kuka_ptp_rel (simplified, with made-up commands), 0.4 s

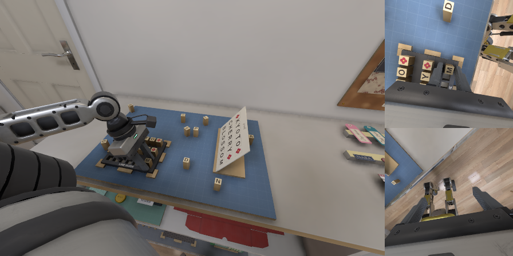R joints 125 52 -90 127 -56 99 -102, 290 -170 264, 0 0 -100, 0 -100 0, 110. L joints 115 115 -124 135 89 -76 -44, 255 342 45, 14 -30 -94, -91 -42 0, 30. Torso joints 350. Base. Head 37 40. Camera 108 51 432, 61 46 -65, 60 -80 0

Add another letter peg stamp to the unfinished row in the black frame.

L: PTP_REL {A1 0.66, A2 0.23, A3 6.71, A4 1.36, A5 4.42, A6 -5.24, A7 0.83}
